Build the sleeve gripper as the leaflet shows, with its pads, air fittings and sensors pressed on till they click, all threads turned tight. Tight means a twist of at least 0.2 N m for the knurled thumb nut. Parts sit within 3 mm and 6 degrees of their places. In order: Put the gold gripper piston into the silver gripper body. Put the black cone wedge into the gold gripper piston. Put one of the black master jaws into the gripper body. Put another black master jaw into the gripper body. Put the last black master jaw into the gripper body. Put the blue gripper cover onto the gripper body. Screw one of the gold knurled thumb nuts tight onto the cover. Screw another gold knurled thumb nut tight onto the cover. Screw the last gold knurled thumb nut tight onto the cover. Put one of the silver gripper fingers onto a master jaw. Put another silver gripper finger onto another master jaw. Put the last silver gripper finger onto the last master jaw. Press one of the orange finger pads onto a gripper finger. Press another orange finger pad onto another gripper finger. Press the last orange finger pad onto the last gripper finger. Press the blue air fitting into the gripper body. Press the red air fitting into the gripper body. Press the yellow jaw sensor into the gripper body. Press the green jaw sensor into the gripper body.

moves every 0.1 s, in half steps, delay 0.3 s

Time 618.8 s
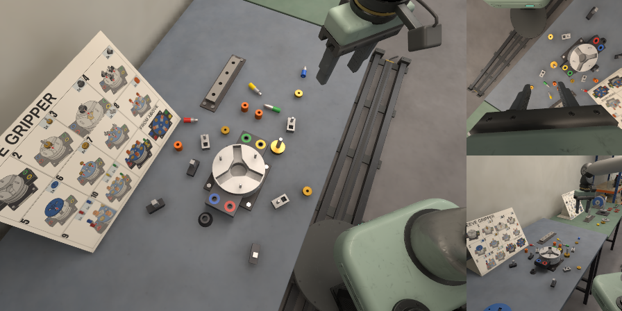C567 R545597327500600500410500455041e611521266

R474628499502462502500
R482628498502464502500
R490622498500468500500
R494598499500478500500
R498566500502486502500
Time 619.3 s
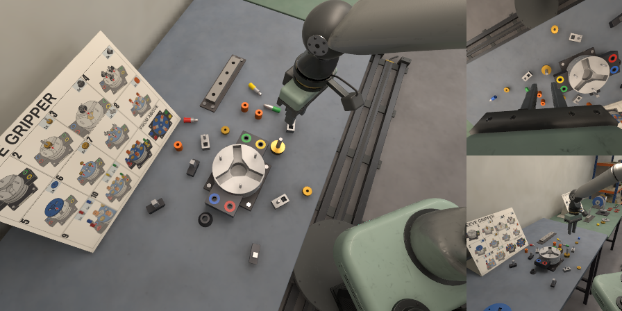C567 R535632326500600500431500427028e598525279

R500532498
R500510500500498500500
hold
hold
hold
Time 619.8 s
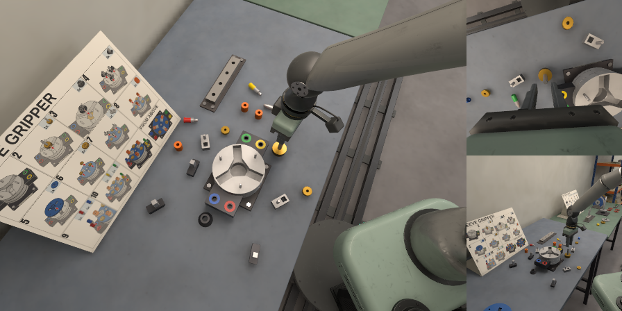C567 R533651326500600500443500418028e588530289

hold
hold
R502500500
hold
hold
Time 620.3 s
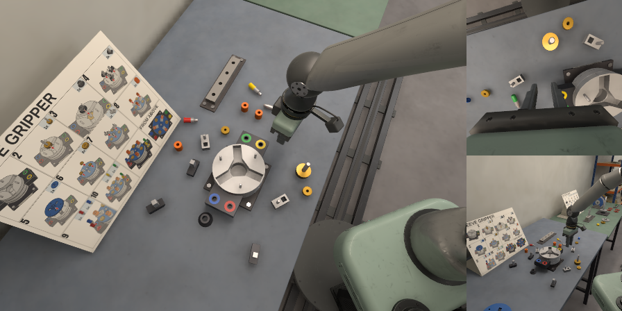C567 R533651326500600500444500417028e588530289

hold
R513486486
R529474467
R551480441
R564496423
R556512436
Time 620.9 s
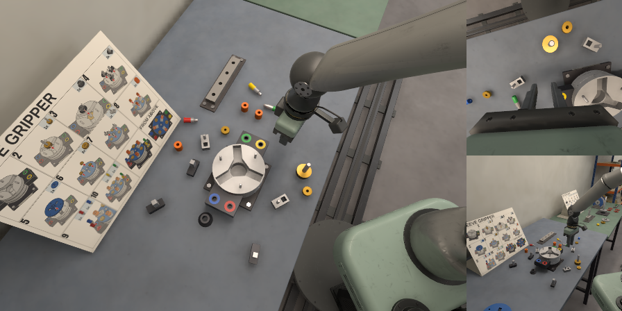C567 R536649324500600500443500417028e590529288

R537524458
R516518481
hold
R500500500
hold
